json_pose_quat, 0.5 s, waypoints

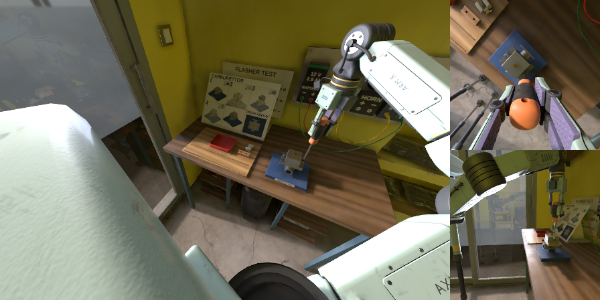R 738 112 1047, 1 1 -100, 87 -50 0, 31. Base. Camera 215 56 1351, 53 50 -69, 69 -73 0
{"arm": {"position": [0.738, 0.112, 1.047], "rotation": [0.004, -0.865, -0.502, -0.008], "gripper": 0.031}, "base": [0.000, 0.000, 0.000]}

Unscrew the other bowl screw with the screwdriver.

{"arm": {"position": [0.733, 0.111, 1.043], "rotation": [0.010, -0.419, -0.908, -0.006], "gripper": 0.022}}
